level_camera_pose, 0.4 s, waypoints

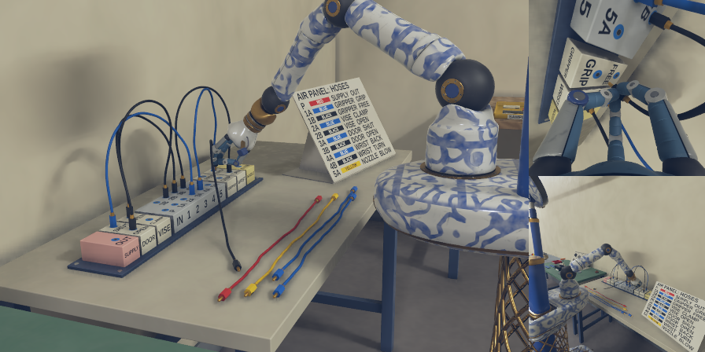R -142 423 1654, -66 70 27, -65 -71 27, 2, tips 0 -4 141, 12 1 144, -10 3 144. Base. Camera 530, -1 27 96, 100 3 0
R464606663434570527435429527002t500500500i500500500m500500500 B500500500

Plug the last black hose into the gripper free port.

R456608667434570527435428527008t500510493i475491483m524489483
